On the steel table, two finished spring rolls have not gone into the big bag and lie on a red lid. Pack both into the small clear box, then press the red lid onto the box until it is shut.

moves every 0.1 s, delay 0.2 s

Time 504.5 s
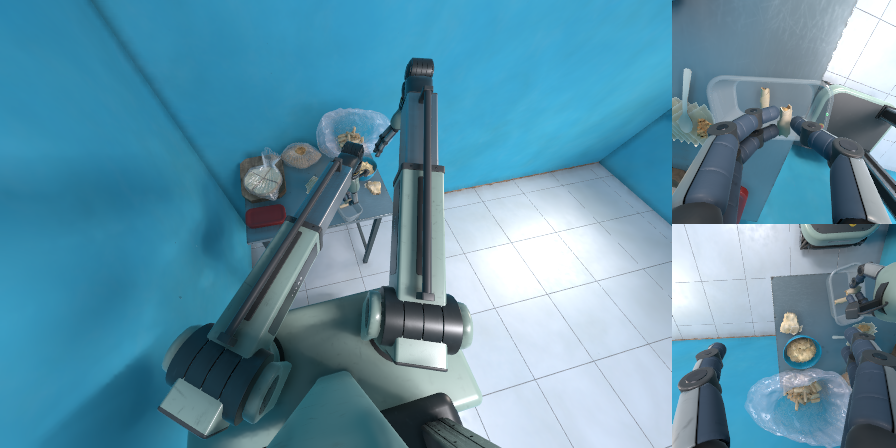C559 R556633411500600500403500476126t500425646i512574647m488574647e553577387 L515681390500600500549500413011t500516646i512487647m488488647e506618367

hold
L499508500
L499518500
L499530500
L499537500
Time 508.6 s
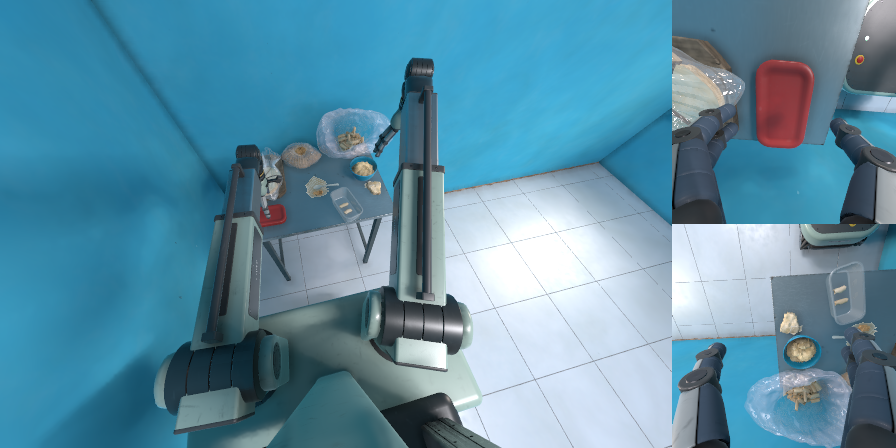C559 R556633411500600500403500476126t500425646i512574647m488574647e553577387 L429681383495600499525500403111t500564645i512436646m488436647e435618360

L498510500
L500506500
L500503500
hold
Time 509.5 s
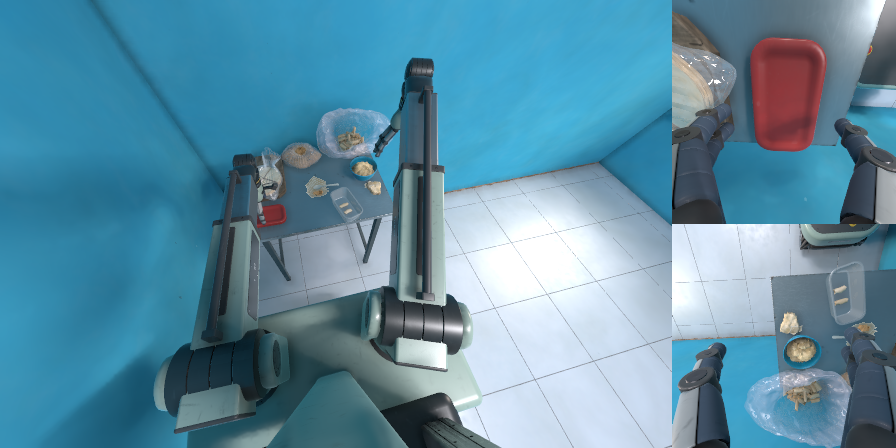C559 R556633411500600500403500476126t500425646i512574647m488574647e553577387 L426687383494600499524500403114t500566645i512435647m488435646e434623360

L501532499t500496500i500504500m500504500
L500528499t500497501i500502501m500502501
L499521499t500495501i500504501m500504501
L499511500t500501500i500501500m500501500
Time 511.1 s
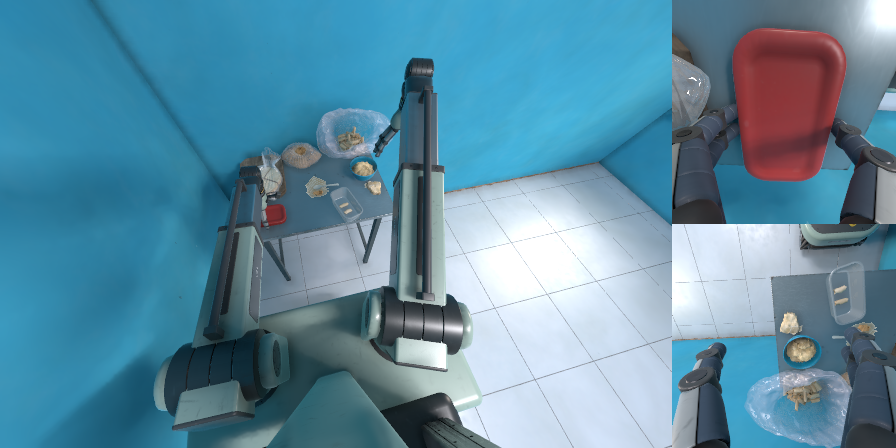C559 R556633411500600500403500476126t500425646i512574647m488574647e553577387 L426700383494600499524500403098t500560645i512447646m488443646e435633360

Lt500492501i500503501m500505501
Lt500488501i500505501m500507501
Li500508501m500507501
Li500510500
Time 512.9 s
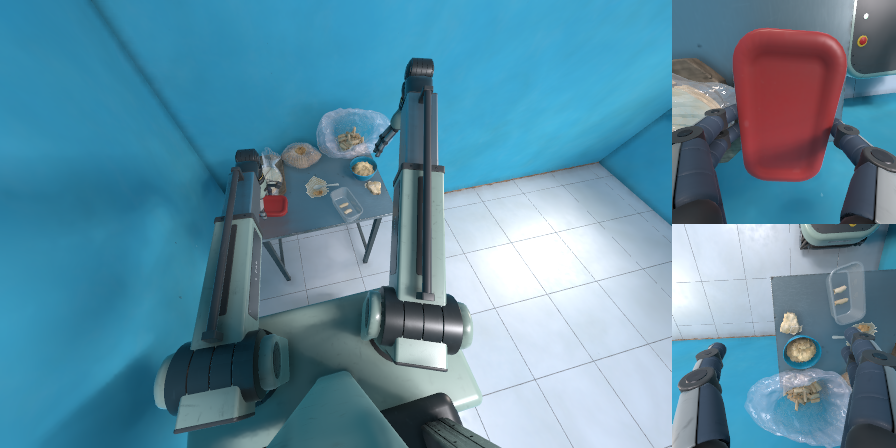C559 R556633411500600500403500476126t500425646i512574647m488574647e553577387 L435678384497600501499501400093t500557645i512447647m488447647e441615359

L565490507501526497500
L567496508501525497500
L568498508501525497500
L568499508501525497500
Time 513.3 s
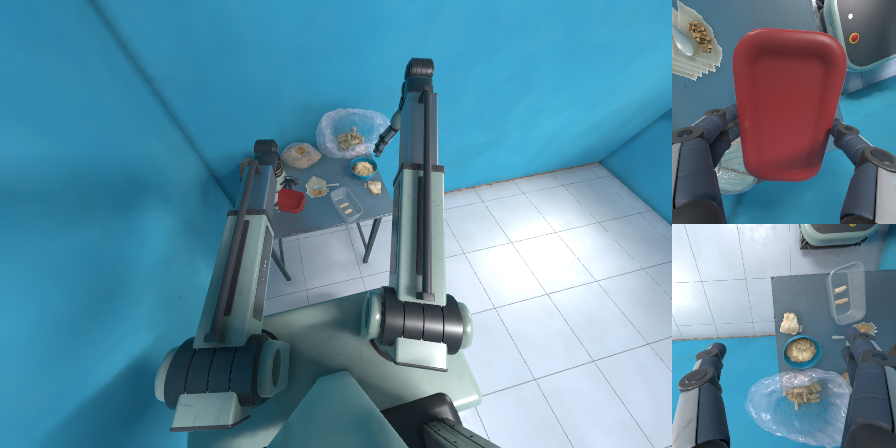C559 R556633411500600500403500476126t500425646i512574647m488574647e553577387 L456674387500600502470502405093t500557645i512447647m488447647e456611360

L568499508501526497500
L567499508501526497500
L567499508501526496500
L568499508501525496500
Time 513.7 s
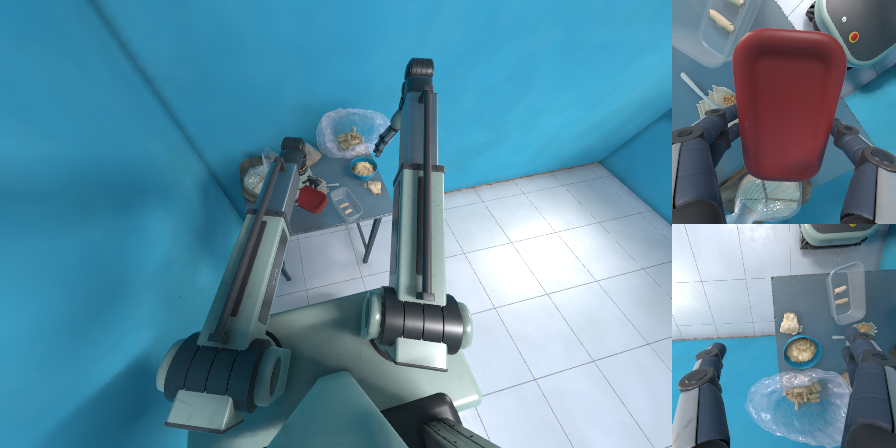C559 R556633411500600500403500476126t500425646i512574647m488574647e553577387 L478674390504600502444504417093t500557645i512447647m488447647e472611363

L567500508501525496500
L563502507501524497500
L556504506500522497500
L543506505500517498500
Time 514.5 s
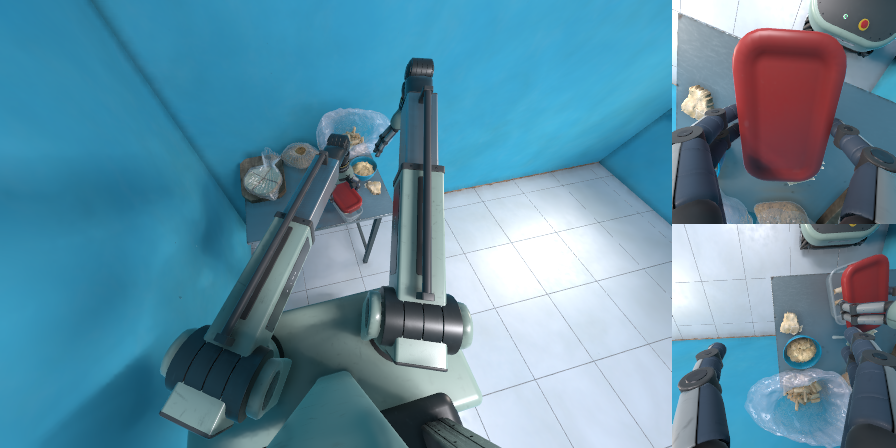C559 R556633411500600500403500476126t500425646i512574647m488574647e553577387 L511676394510600500414509450093t500557645i512447647m488447647e497614370

L500503500501501500500
hold
hold
L499499499500500500500
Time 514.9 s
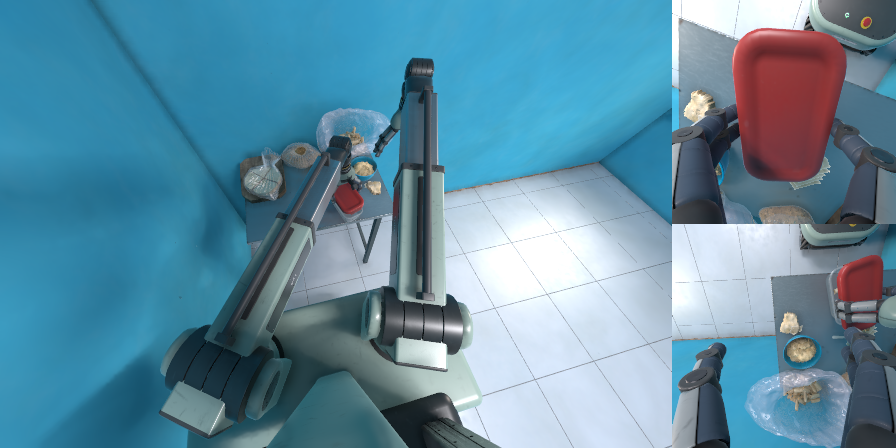C559 R556633411500600500403500476126t500425646i512574647m488574647e553577387 L512678394510599501414509451093t500557645i512447647m488447647e498615370

hold
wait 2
L499505500
L499511500
L499515500
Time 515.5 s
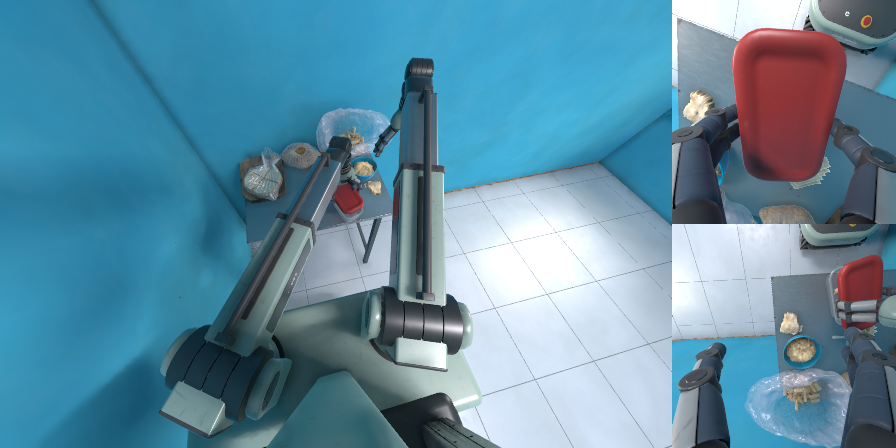C559 R556633411500600500403500476126t500425646i512574647m488574647e553577387 L512678394510599501414509451093t500557645i512447647m488447647e498615370

L500515500
L500512499
L501509498
L502505496
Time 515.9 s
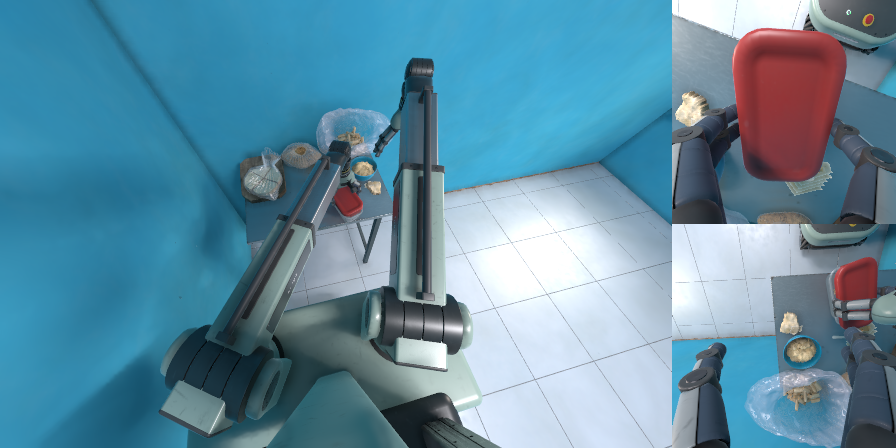C559 R556633411500600500403500476126t500425646i512574647m488574647e553577387 L512683394510599501414509451093t500557645i512447647m488447647e498620370

L503503495
L502503495502500500500
L501504497503500501500
L502504499503500502500
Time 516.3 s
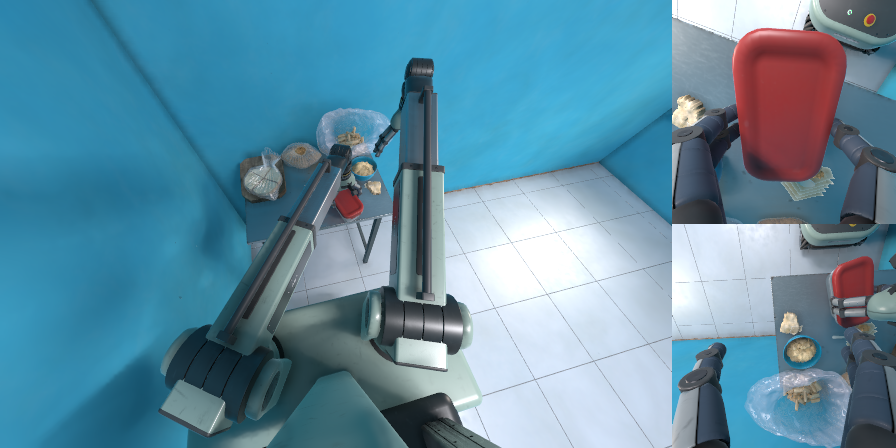C559 R556633411500600500403500476126t500425646i512574647m488574647e553577387 L513685392510599501413510451093t500557645i512447647m488447647e498621368

L503503500
L505502502
L505501502501500501500
L505502502499500503500
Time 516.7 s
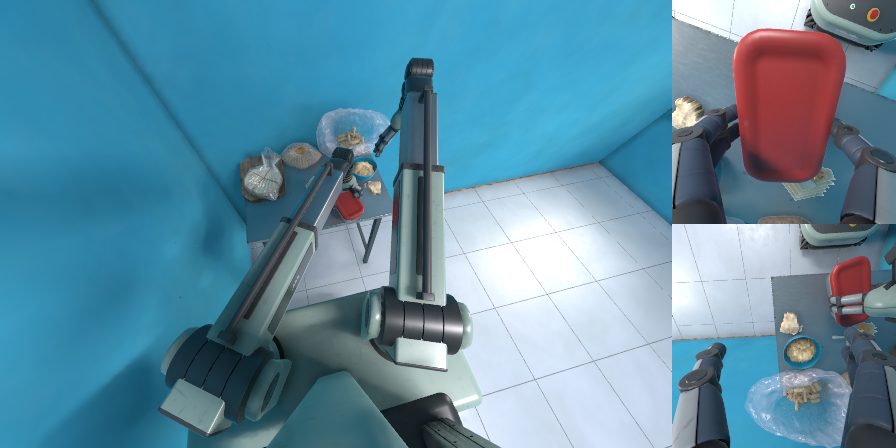C559 R556633411500600500403500476126t500425646i512574647m488574647e553577387 L514686393508600504413509451093t500557645i512447647m488447647e500622367

L503503502498500505500
L502504501497500506500
L500504501497500506500
hold
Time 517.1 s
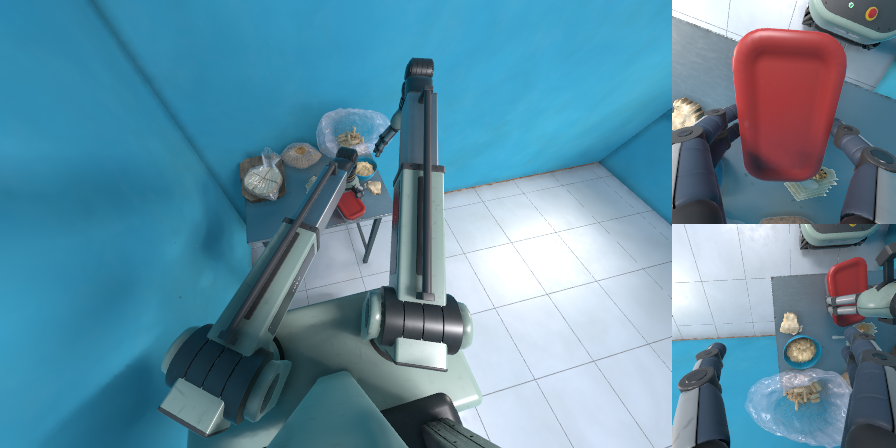C559 R556633411500600500403500476126t500425646i512574647m488574647e553577387 L515688393503600502413503451093t500557645i512447647m488447647e503623369

L499501500499500503500
hold
L500499500
hold
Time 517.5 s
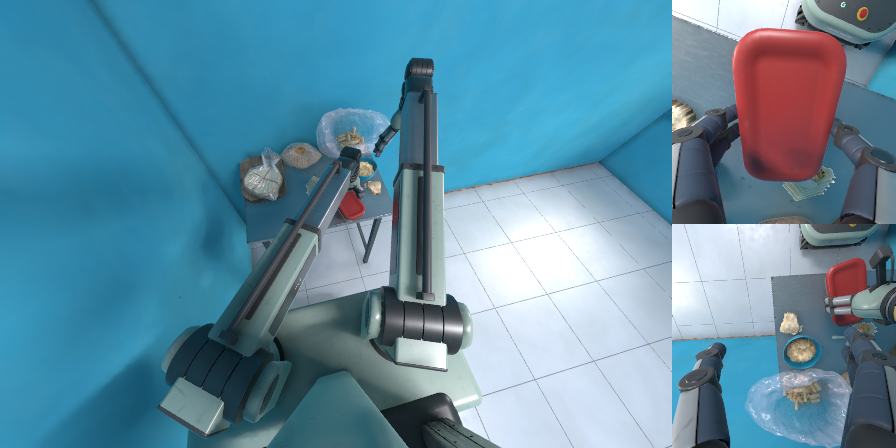C559 R556633411500600500403500476126t500425646i512574647m488574647e553577387 L515688393500600500413500451093t500557645i512447647m488447647e505624370

hold
Lt500495500i500504500m500502500
Lt500499500i500500501m500500501
Lt500502500i500498500m500498500
Lt500504500i500496500m500496500
Lt500505500i500494500m500494500
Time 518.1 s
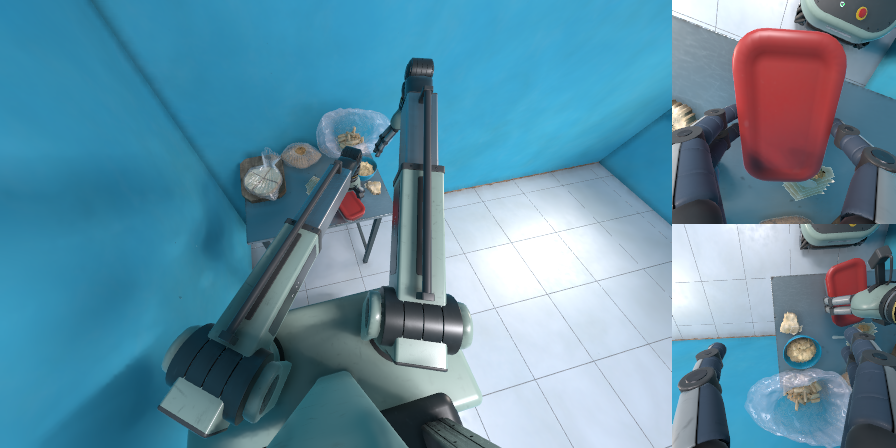C559 R556633411500600500403500476126t500425646i512574647m488574647e553577387 L515688393500600500413500451095t500558645i512446647m488445647e506624370

Lm500495500
Lt500501501i500497500
hold
L499496499
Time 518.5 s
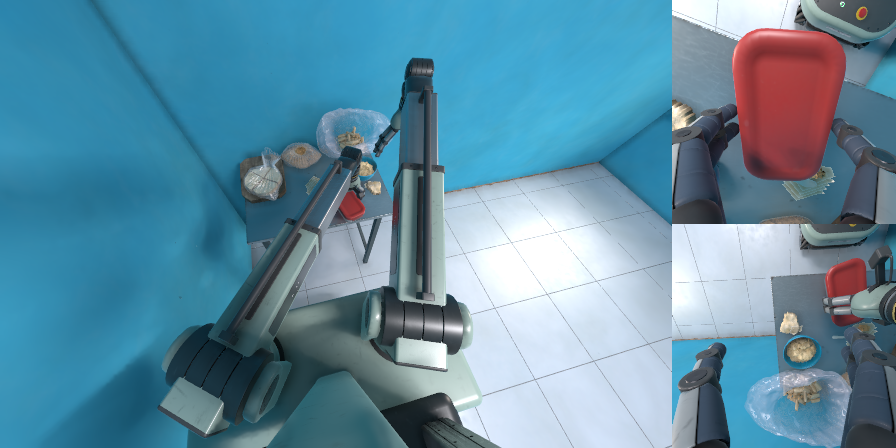C559 R556633411500600500403500476126t500425646i512574647m488574647e553577387 L515688394500600500413500451105t500563645i512440647m488440647e506624370

L499491499t500499500
L499486499
L499482500
L499483500t500488500i500511500m500511500
L499486500
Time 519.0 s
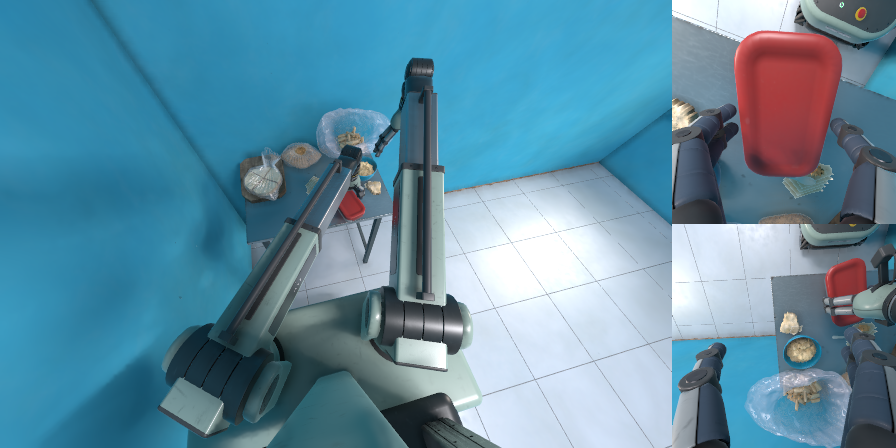C559 R556633411500600500403500476126t500425646i512574647m488574647e553577387 L515686393500600500413500451104t500561646i512440647m488440647e506621370

Li500511500m500511500
L499495499t500495500i500511500m500511500
L500498499t500496500i500510500m500510500
L500500500t500495500i500505500m500504500
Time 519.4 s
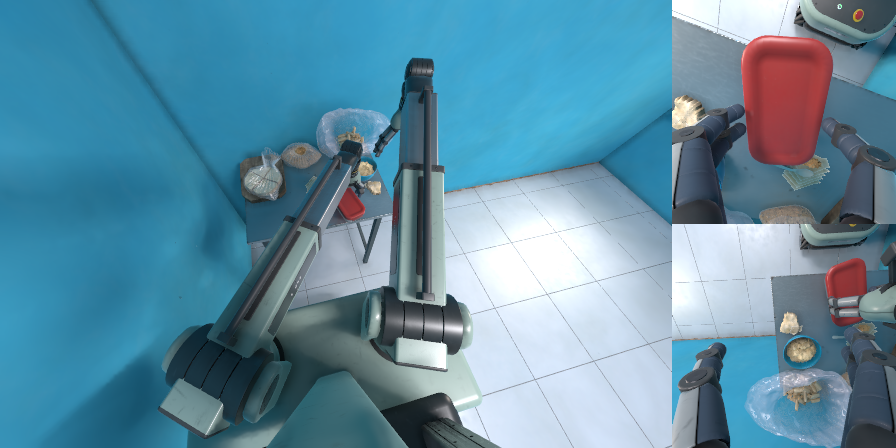C559 R556633411500600500403500476126t500425646i512574647m488574647e553577387 L515682393500600500413500451082t500550646i512451647m488451647e505618370

L500503500t500493500i500504500m500504500
L500505500t500502500
L499506500t500499500i500505500m500506500
L499507500t500501500i500500499m500500499
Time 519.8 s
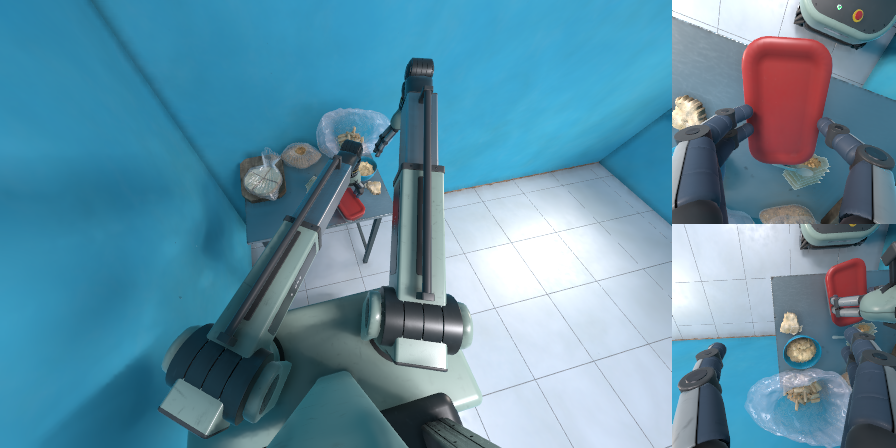C559 R556633411500600500403500476126t500425646i512574647m488574647e553577387 L515682393500600500413500451069t500544646i512459647m488458647e506619370

L499508500t500495500i500502500m500502500
L499508499t500491499i500504499m500504499
L499510499499500500500t500489499i500506500m500506500
L499511499i500507500
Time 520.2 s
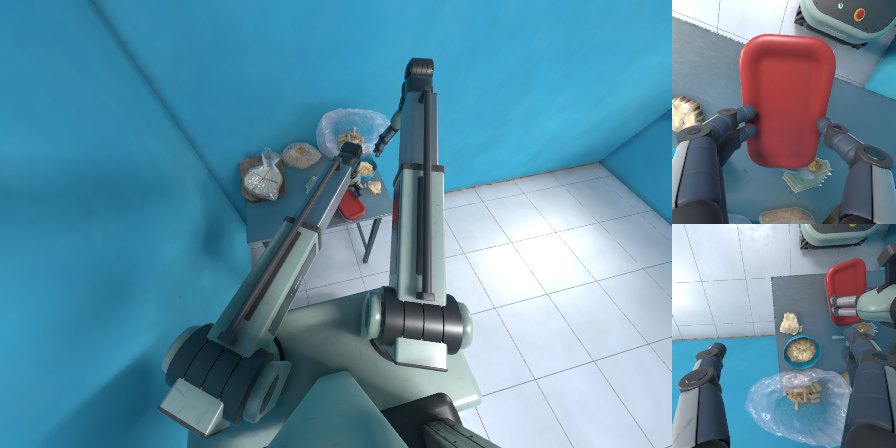C559 R556633411500600500403500476126t500425646i512574647m488574647e553577387 L515684394500600501413500451066t500545646i512461646m488461646e505620370

L500511500
hold
hold
L499502500
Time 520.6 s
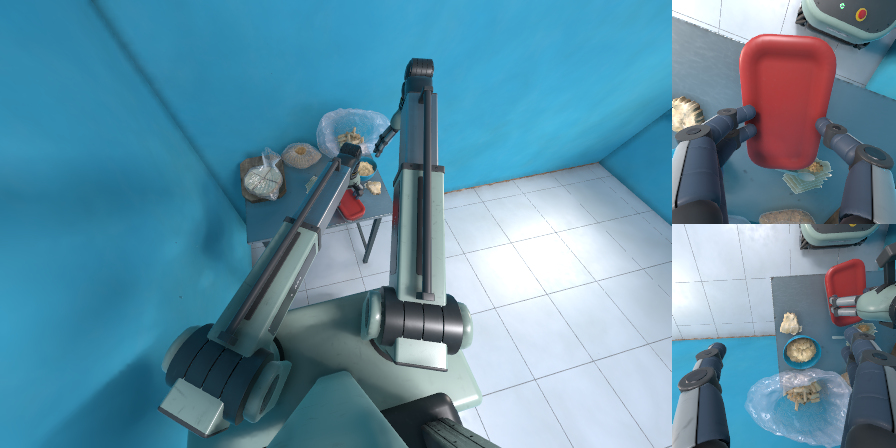C559 R554638409500600500403500477126t500425646i512574647m488574647e551583385 L513690392501600501413501451066t500545646i512462646m488462646e503626369

L499492499
L498474499
L497455498t500493499i500503500
L491441495t500503500i500496500m500497500
L484438491m500496500
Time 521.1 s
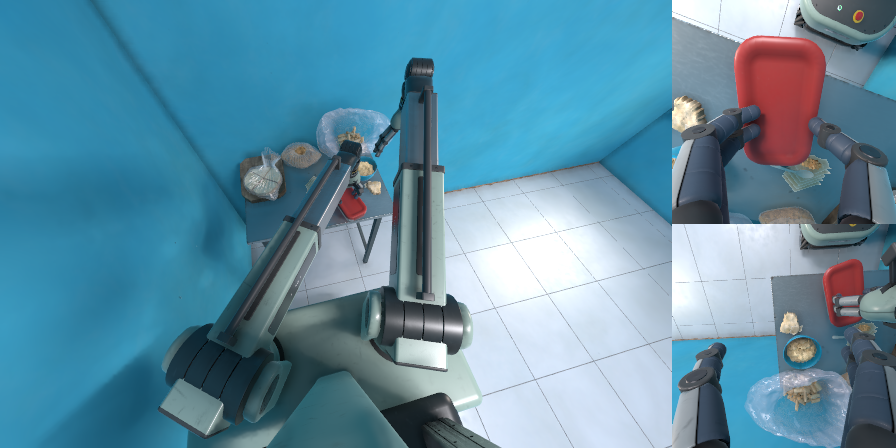C559 R556633411500600500403500476126t500425646i512574647m488574647e553577387 L514678393500600500413500451051t500535645i512467646m488466646e505615370

L475442487t500517501i500482501m500482501
L470449484t500507501i500494501m500494501
L472461485t500514500i500486500m500486500
L478472487t500520499i500479499m500479499
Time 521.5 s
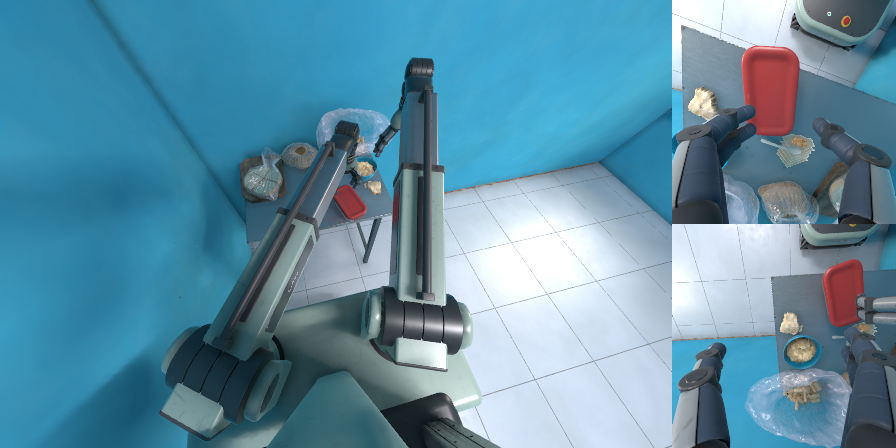C559 R556633411500600500403500476126t500425646i512574647m488574647e553577387 L508659390500600500413500451074t500546646i512455647m488455647e499600366

L486484492t500528499i500475500m500475500
Lt500520500
Li500488499m500488499
Lt500504500
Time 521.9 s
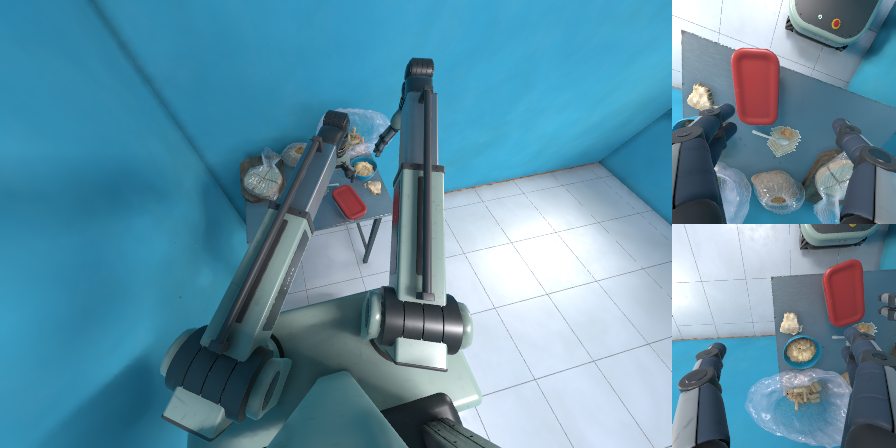C559 R556633411500600500403500476126t500425646i512574647m488574647e553577387 L502652386500600500413500451123t500572646i512432647m488432647e494594363

Lt500501500
hold
hold
hold
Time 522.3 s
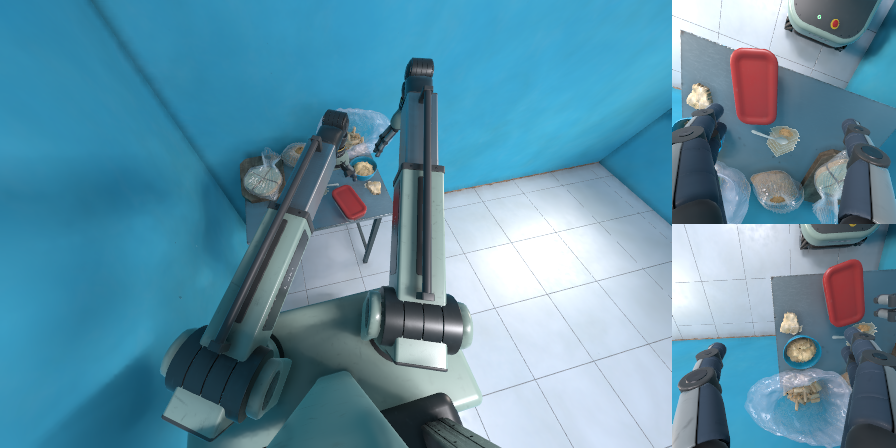C559 R556633411500600500403500476126t500425646i512574647m488574647e553577387 L502652386500600500413500451126t500575646i512426646m488426646e494594363

hold
hold
hold
hold
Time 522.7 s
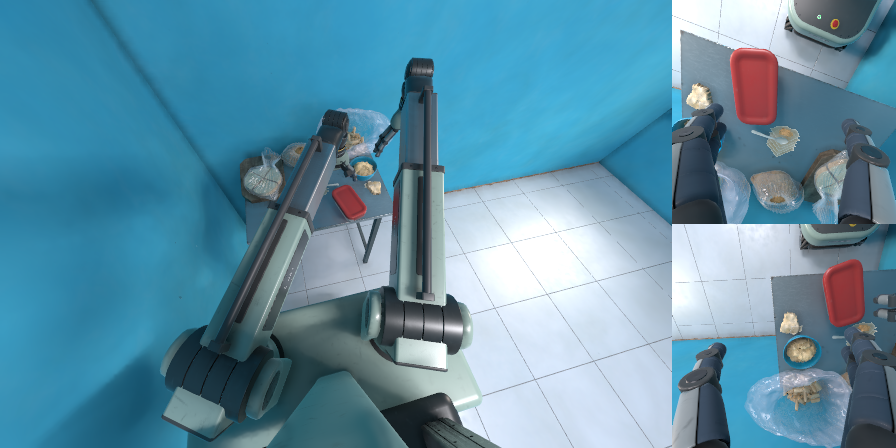C559 R556633411500600500403500476126t500425646i512574647m488574647e553577387 L502652386500600500413500451126t500575646i512426646m488426646e494594363

hold
hold
hold
hold
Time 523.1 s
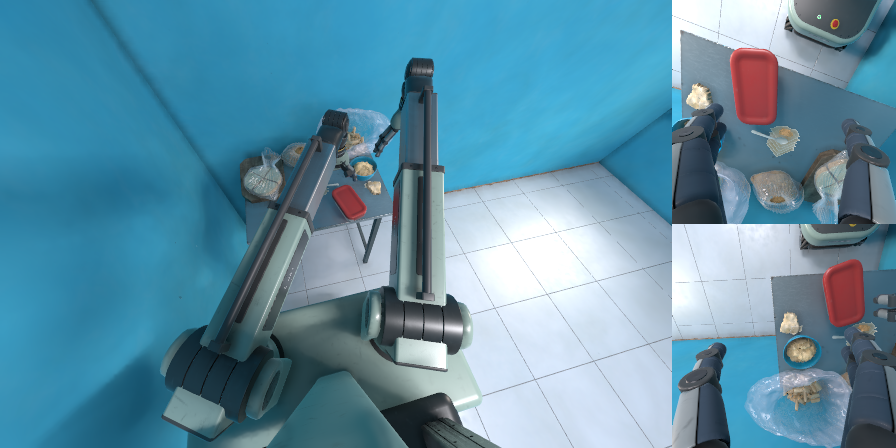C559 R556633411500600500403500476126t500425646i512574647m488574647e553577387 L502652386500600500413500451126t500575646i512426646m488426646e494594363

done
